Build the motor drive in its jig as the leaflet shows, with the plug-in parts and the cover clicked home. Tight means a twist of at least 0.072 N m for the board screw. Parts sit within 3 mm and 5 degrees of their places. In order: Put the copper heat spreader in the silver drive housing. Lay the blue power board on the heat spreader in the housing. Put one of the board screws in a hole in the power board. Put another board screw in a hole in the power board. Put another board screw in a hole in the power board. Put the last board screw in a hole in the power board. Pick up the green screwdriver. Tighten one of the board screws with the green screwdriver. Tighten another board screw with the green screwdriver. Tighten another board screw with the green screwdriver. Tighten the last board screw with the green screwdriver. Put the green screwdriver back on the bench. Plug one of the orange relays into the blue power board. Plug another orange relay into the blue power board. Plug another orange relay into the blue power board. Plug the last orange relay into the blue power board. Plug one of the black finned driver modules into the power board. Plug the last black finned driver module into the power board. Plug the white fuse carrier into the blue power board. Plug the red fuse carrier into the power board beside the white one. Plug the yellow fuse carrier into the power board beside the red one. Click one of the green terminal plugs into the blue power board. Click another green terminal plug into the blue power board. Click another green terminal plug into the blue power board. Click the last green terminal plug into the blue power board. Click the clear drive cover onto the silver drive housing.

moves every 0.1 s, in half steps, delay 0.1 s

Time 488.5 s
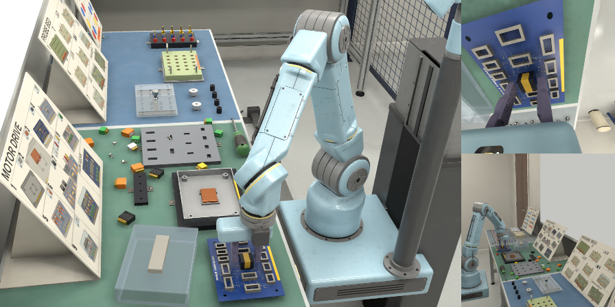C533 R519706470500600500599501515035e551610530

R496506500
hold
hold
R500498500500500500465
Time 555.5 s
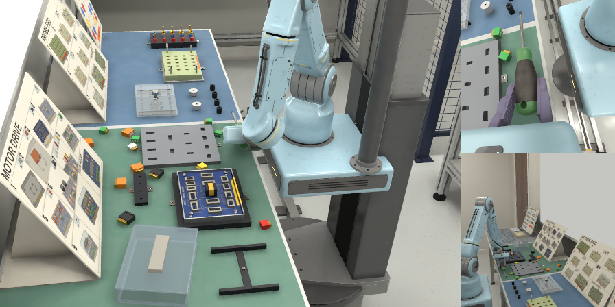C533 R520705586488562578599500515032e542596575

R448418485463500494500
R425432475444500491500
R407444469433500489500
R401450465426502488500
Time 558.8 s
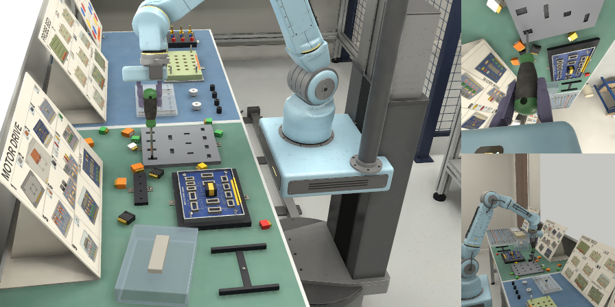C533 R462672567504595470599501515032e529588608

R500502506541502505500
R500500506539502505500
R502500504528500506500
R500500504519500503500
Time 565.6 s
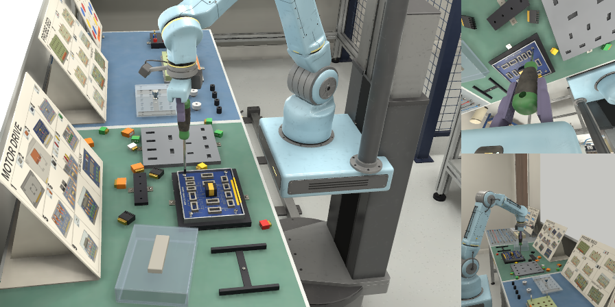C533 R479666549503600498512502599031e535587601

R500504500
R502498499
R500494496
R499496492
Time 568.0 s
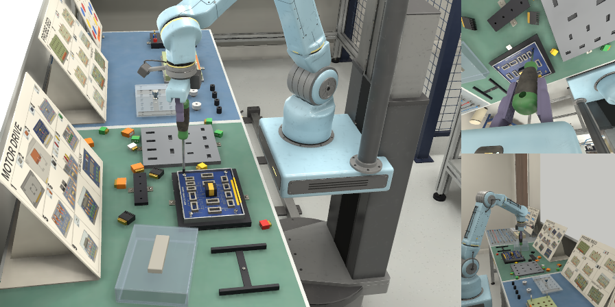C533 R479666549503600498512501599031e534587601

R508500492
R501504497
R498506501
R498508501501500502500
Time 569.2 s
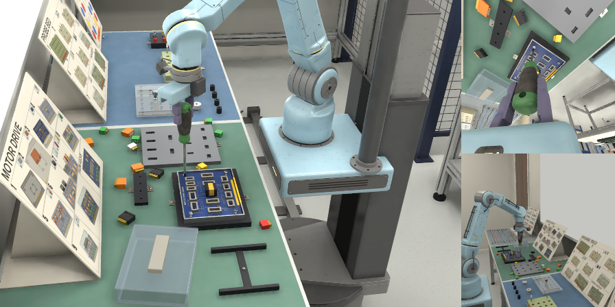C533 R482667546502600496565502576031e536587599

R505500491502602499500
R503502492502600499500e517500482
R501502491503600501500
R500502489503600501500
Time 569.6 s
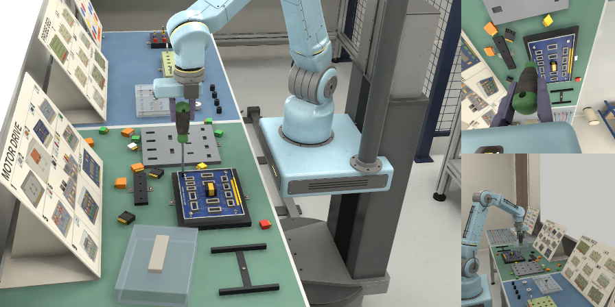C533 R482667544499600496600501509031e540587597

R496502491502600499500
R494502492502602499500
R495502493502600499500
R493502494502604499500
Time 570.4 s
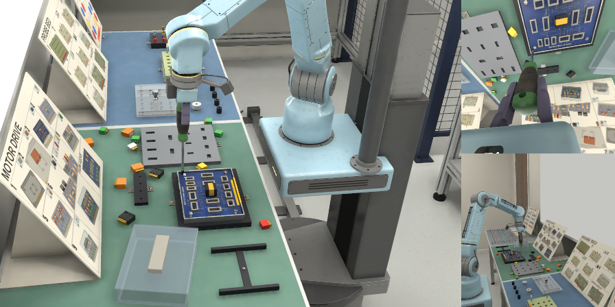C533 R480668541496600500520501402031e544590586

R488500503500612500500e507512471
R492500506498610501500e510512472
R492500508500610500500
R495500509500608500500
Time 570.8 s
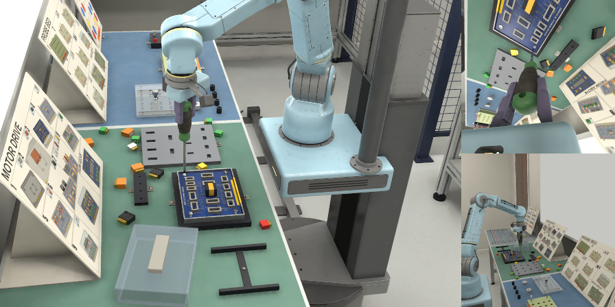C533 R478668542497600503431500427031e546592580

R496500510500608500500
R498500512500608500500
R499500509500610500500
R502500510498608501500e520518466
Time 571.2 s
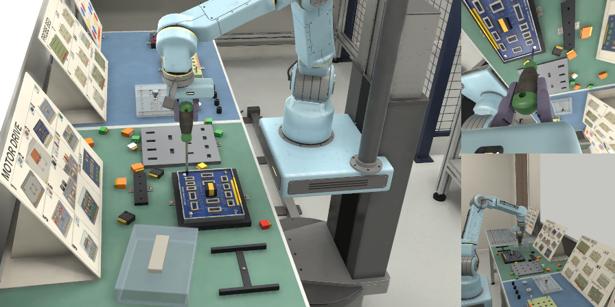C533 R477668544501600504400501501031e549595574

R505500511500610500500
R506500510500610500500
R508500508501610502500
R509500505501610502500
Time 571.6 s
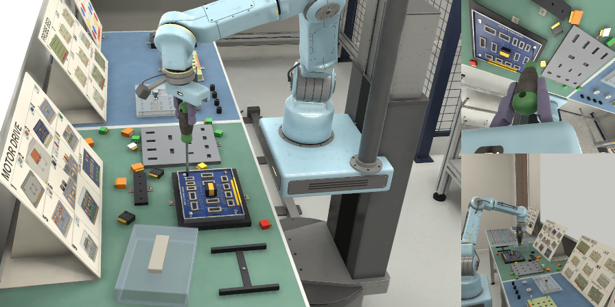C533 R478668546503600501427501568031e553599566

R510500502501610502500
R510500502501604502500
R507500501501568502500
hold
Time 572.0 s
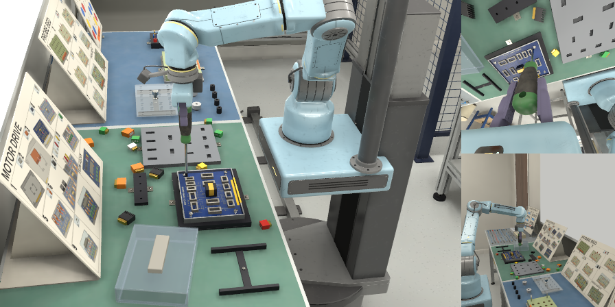C533 R480667547503600498506502600031e559607557

hold
hold
R498490501e501506493
R499482503e501508493
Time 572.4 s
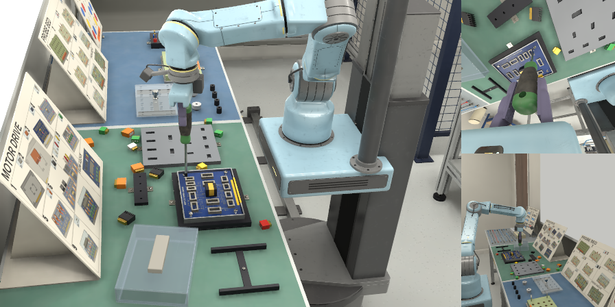C533 R480667547503600498510502599031e560608555

Re501510491
R500498500500502500500
R499506498
R500506500
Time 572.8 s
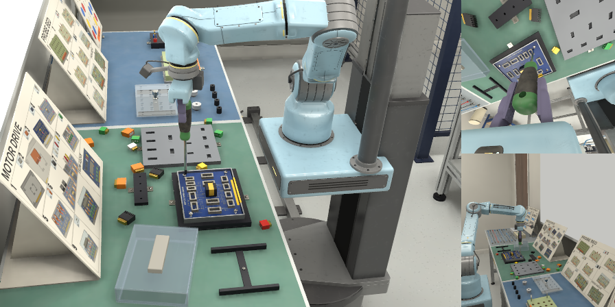C533 R480666547502600498511501599031e561610553

R500508500
R500510500
hold
hold
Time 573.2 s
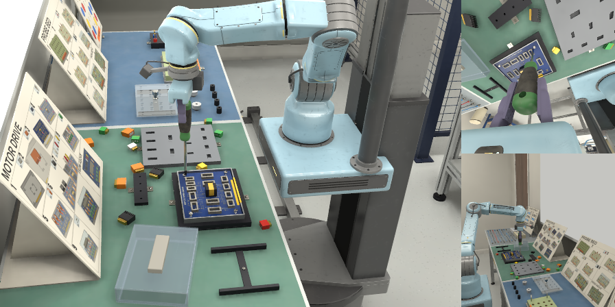C533 R480666547502600498511502599031e560610553

R501508497
R501504497
R497500499
R496498500
R496500500
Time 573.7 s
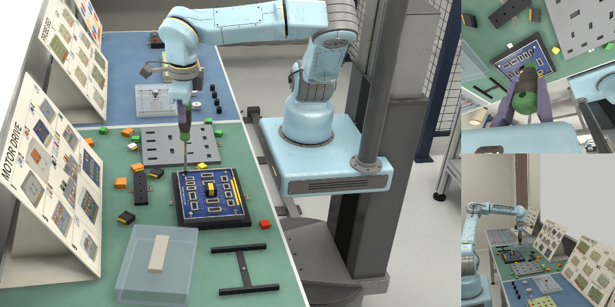C533 R480666547502600498511501599031e560610553

R500504500
R500508500
R500510500
hold
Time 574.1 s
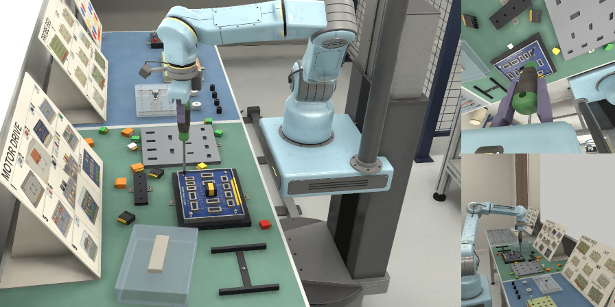C533 R480666547502600498511502599031e560610553

hold
R501508497
R502504499
R506500498
R508498499
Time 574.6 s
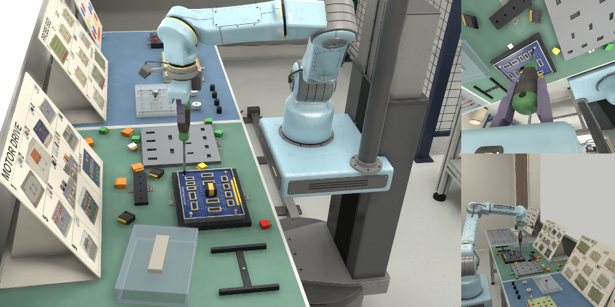C533 R480666547502600498511502599031e560610553

R506500500
R503504501
R502506499
R502508499
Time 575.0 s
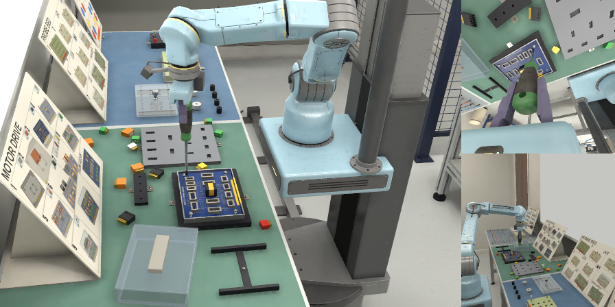C533 R481666547502600498511501599031e561610553

hold
hold
hold
R498490501
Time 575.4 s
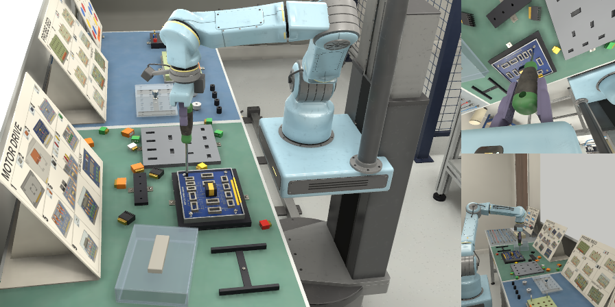C533 R481667547502600498511501599031e561611553

R498482501
R497490503
R497502503
R497506503
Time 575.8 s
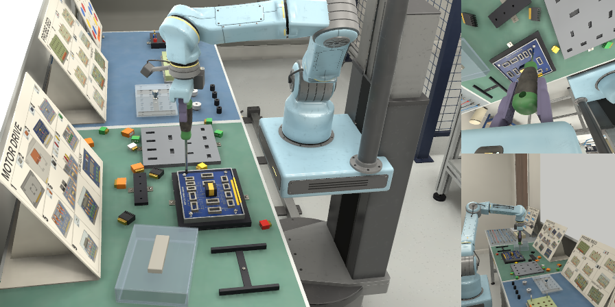C533 R481665547502600498511501599031e561610554

R498506501
R500508500
R500510500
hold
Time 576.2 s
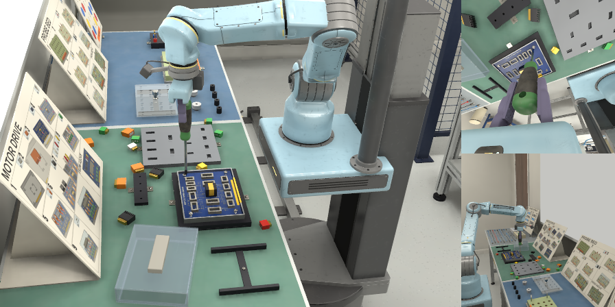C533 R480666547503600498511502599031e561610553

hold
R499508498
R501504497
R500500494
R500498489
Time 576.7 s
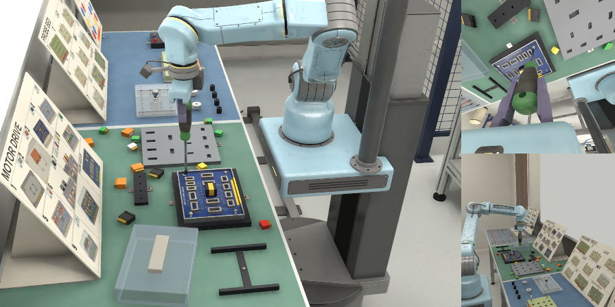C533 R480666547503600498511502599031e561610553

R499500492
R499504498
R500508500
R500508500
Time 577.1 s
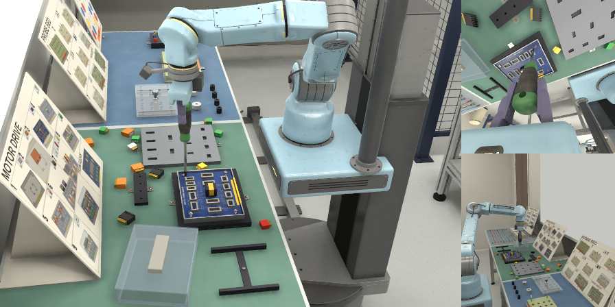C533 R480666546502600498511501599031e561611553

hold
hold
hold
R500492500500492500500
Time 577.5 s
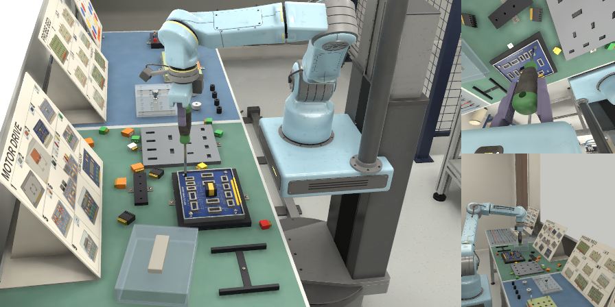C533 R480667546502600498511501599031e560611552

R498486501500484500500
R498490501500470500500
R496498500500452500500
R493500499500426500500
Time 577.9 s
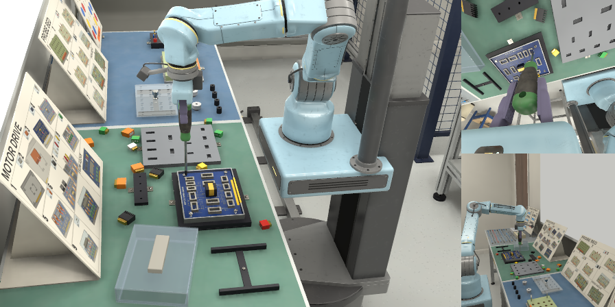C533 R480665546503600499493501600031e560609555

R492500497500402500500
R494498496500390500500
R494498496500390500500
R495500493499390498500
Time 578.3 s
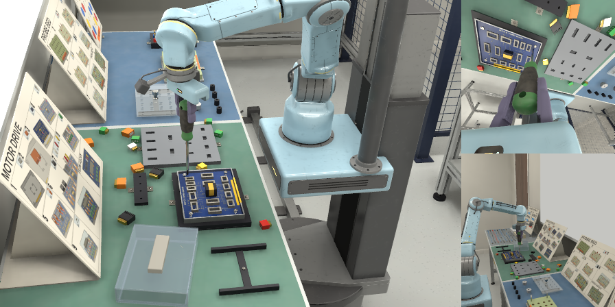C533 R479666546502600501435500576031e556601564

R497500493499388498500
R499498492500390500500
R501498491500388500500
R501500491500390500500e485486528
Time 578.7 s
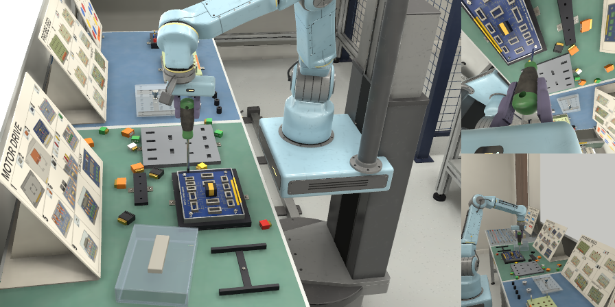C533 R478666544500600503400500502031e551595573

R501500493500390500500e487486527
R506500493500390500500
R507498495500388500500
R507498495500388500500
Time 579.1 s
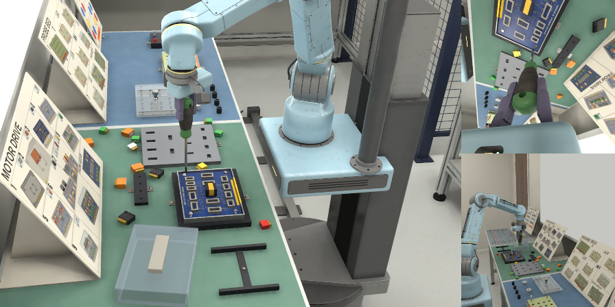C533 R478666542497600502440500420031e548592580

R507500497500390500500
R508500499500390500500
R509498501500390500500e494492522
R508498503500392500500
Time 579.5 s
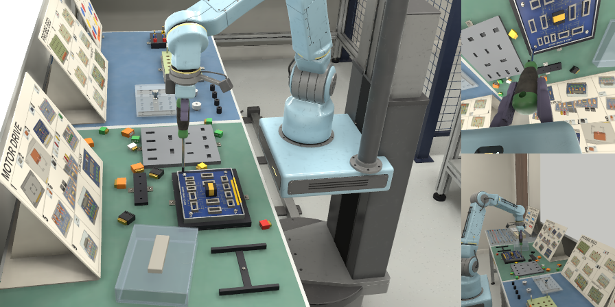C533 R480666542496600500520500402031e545589587

R508500503500396500500
R507500506500396500500
R505500507500396500500
R503498507500398500500
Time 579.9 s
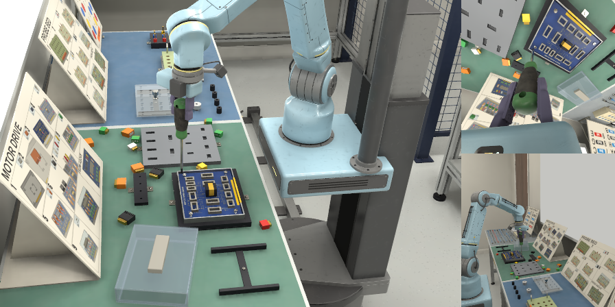C533 R482666543498600497585501447031e543588592

R500500506500402500500
R500500506498400501500
R500500506498400501500
R499498509500398500500e493498509
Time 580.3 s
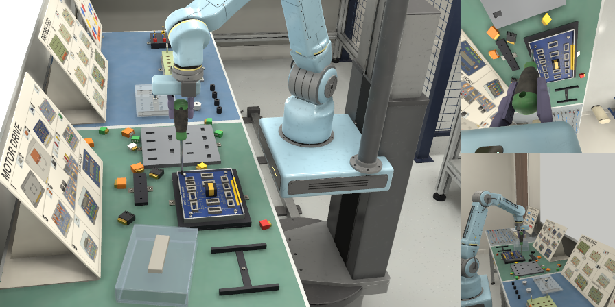C533 R482666544500600496598501520031e540587596

R497498508500402500500
R496500506500402500500
R493500505500402500500
R493500503498402501500
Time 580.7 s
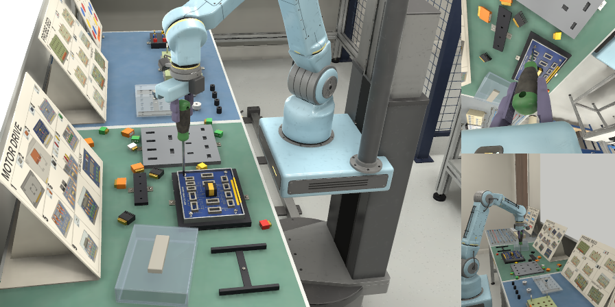C533 R481666546502600498557501582031e538587598

R494500502498416501500
R496500502500434500500
R497500499500460500500
R498500501
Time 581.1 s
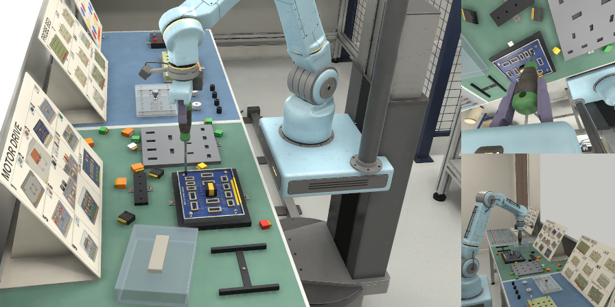C533 R480666546502600499504501600031e535588599

hold
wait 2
R500502500
R500504500
R500506500
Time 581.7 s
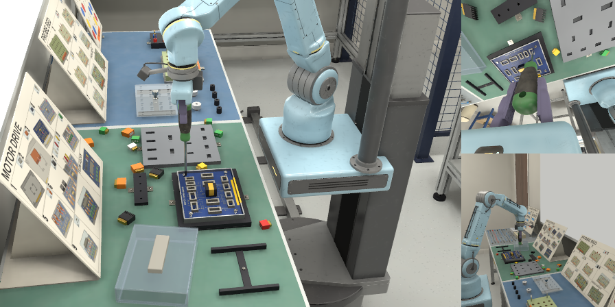C533 R480666546502600499501501600031e534588600

R500508500
R500510500500506500500
R504506498500542500500
R506502498500580500500
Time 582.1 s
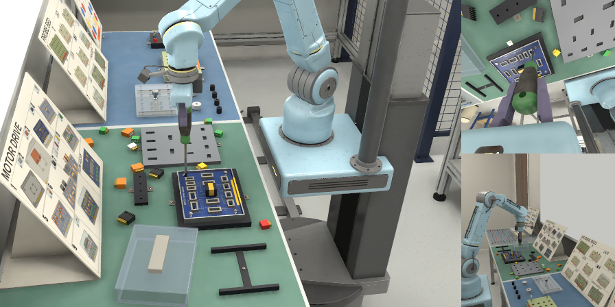C533 R480667546503600499502501600031e534588599

R507502495500596500500e521498487
R507502495500600500500
R507502495500602500500
R502502495500600500500
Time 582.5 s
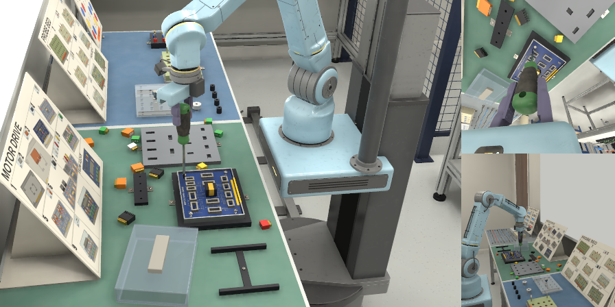C533 R481668545502600497565501576031e537587597

R500502494503598501500
R501502493503598501500
R501502493502602499500
R500504494500602500500
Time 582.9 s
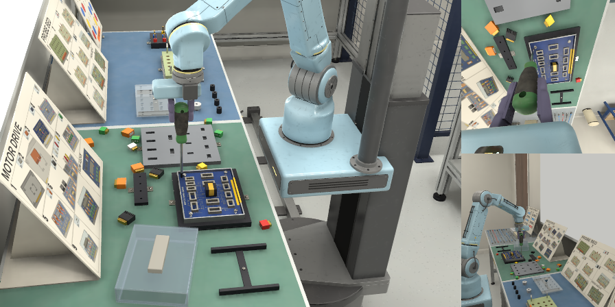C533 R482668544499600496599501511031e540587595

R497504493500604500500e513506475
R495504493502602499500e514508470
R495504493502604499500
R494504496502602499500
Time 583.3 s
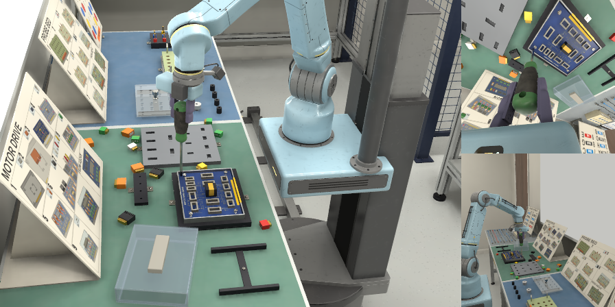C533 R481668543497600497584501446031e543588591

R492504497501604497500
R492504497501608497500
R494504500499610498500
R493504503499612498500e513514464
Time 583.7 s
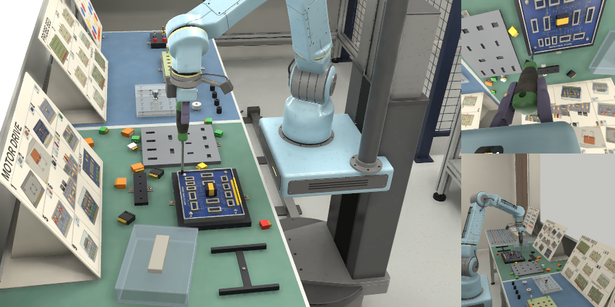C533 R480668542496600500510501401031e545590585

R493504503499612498500
R494504502502612499500
R494504507499612498500
R495504509499612498500
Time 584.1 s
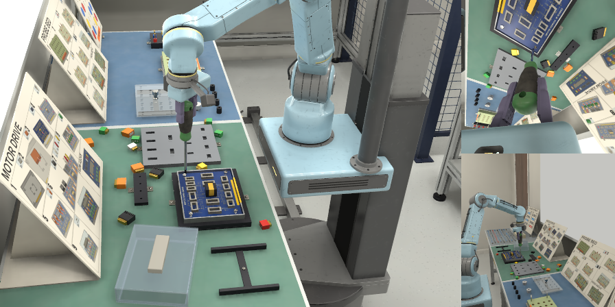C533 R478668543497600503432500427031e548593578

R499504507499614498500
R500504506500610500500e520522459
R501504508500610500500
R502504506500612500500
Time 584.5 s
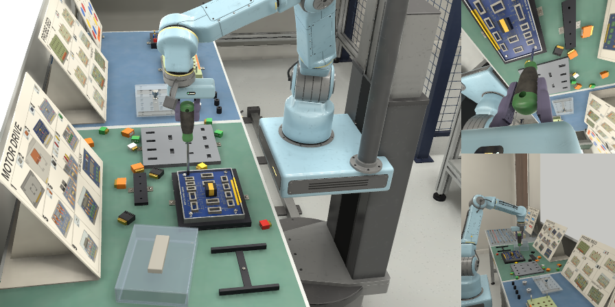C533 R478668544501600503400501503031e551597571

R505504507498614501500
R507504506498612501500
R506504504500612500500
R505504502500614500500
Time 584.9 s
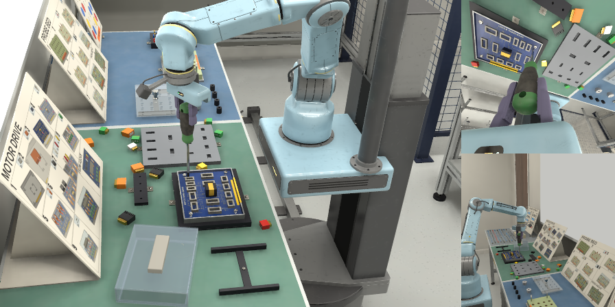C533 R479668546503600501428501570031e556602562

R507504501501612502500
R506504500501582502500
R502504499501536502500
hold
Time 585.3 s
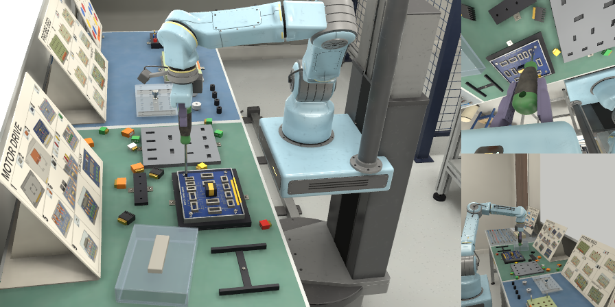C533 R480667546503600498507501600031e560611552

hold
R497502499500500500500
R498494501
R500486500
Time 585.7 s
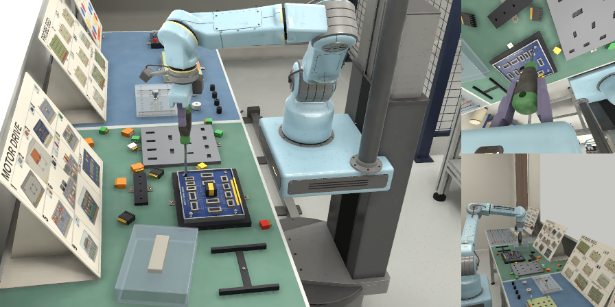C533 R480667546503600498511502599031e560612552

hold
hold
R500504500
R500506500
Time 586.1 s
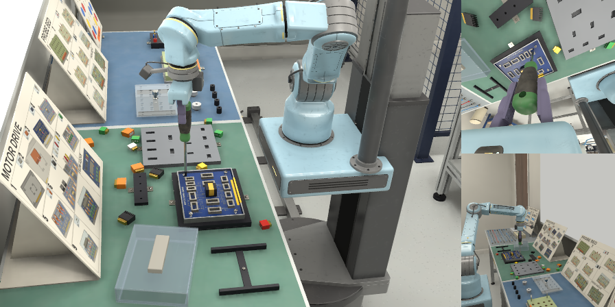C533 R480666546503600498511502599031e560611552

R500506500
R498506501
R500504500
R500502500
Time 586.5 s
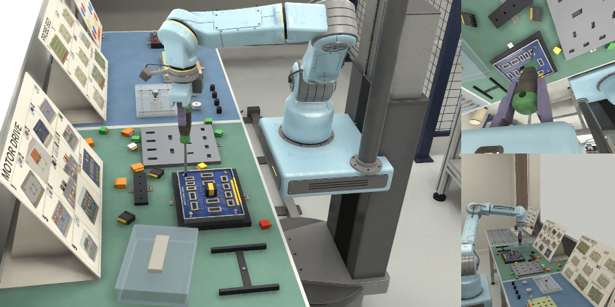C533 R480667546503600498511502599031e560612552

hold
hold
R500492500500494500500
R499486498500484500500
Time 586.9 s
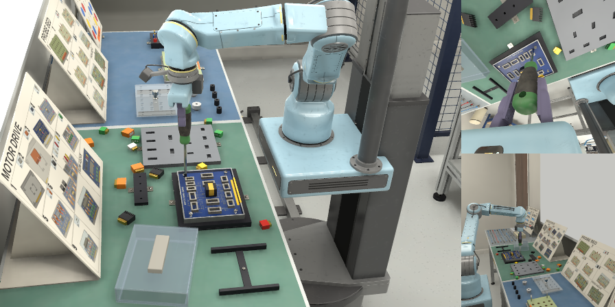C533 R480667546503600498510502599031e560612552

R497490499500468500500
R497498499500452500500
R496500500500426500500
R493498499500402500500
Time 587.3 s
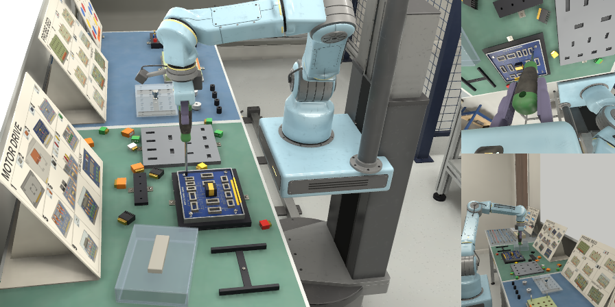C533 R480666546503600500480501598031e559608555

R493498499500392500500
R494498496500390500500
R495500493500390500500
R497500493500388500500
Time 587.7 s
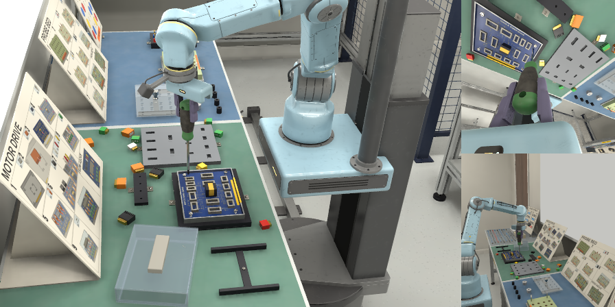C533 R478666545502600502421500561031e555600566

R499498492499390498500
R499498492499390498500e483482533
R500500494500392500500e486486530
R503500492500390500500
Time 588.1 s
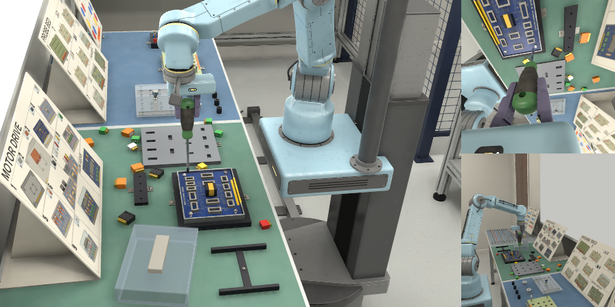C533 R478666544499600503404500471031e550595574

R504498494500390500500
R506498493500390500500
R507500495500390500500
R507500497500390500500
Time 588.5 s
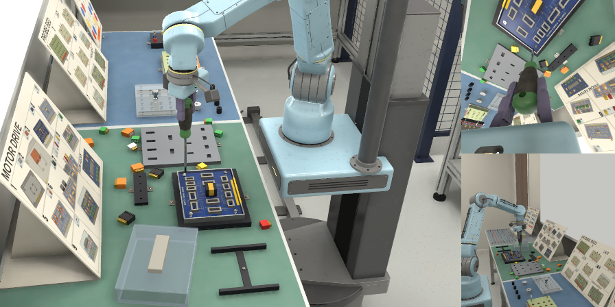C533 R479666542497600502459500409031e547591581

R508500499500392500500
R507498501500392500500e494492522
R507500501500392500500
R507500501500394500500
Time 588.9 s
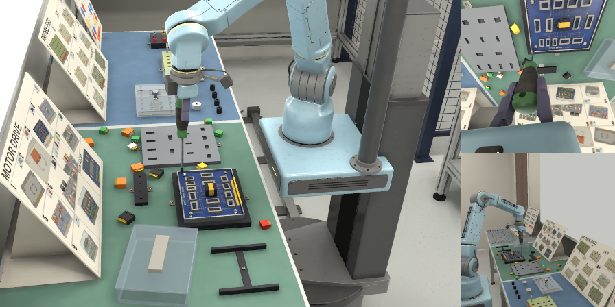C533 R480666542496600499539501408031e545589587

R506500504500396500500
R505498507500400500500
R505498507500398500500
R503500507500400500500
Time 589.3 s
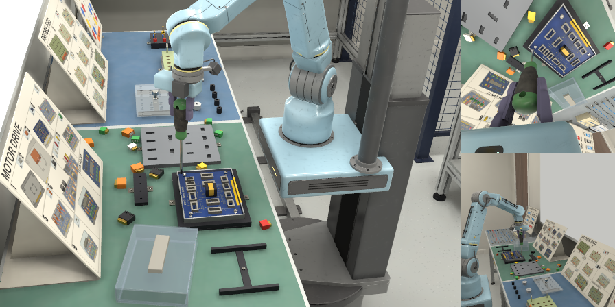C533 R481666543498600497593501464031e542588593

R500500506500400500500
R499498507498400501500
R499498507498400501500e493498509
R499500507500398500500
